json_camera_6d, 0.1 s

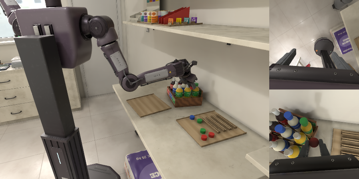R 385 -21 1129, 51 60 62, 54 34 -77, 29. L -562 -419 1276, 4 91 42, 96 8 -26, 110. Base. Camera 647, -4 -91 -42
{"right": {"position": [0.385, -0.021, 1.129], "rotation": [0.672, -0.725, 0.149, 0.538, 0.341, -0.771], "gripper": 0.029}, "left": {"position": [-0.562, -0.419, 1.276], "rotation": [0.269, -0.416, 0.869, 0.963, 0.082, -0.258], "gripper": 0.110}, "base": [0.000, 0.000, 0.000]}

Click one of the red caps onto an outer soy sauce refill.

{"right": {"position": [0.395, -0.056, 1.168], "rotation": [0.667, -0.729, 0.150, 0.545, 0.341, -0.766], "gripper": 0.000}, "left": {"position": [-0.562, -0.419, 1.276], "rotation": [0.269, -0.414, 0.869, 0.963, 0.082, -0.258], "gripper": 0.110}, "base": [0.000, 0.000, 0.000]}
